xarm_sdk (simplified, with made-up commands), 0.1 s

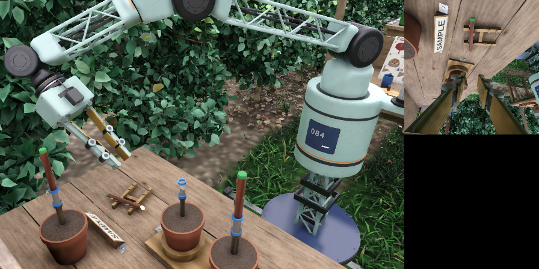R 885 -277 185, -27 68 -68, -96 -27 11, 31. Base. Camera 1275 389 698, -64 -58 -51, -68 73 2
arm.set_servo_cartesian([885.2, -277.3, 184.6, 171.0, 46.3, -80.9])
arm.set_gripper_position(150)
base.move(0.0, 0.0, 0.0)

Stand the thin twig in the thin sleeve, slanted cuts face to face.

arm.set_servo_cartesian([887.8, -310.2, 137.6, 186.3, 51.0, -68.4])
base.move(0.0, -0.1, 0.0)
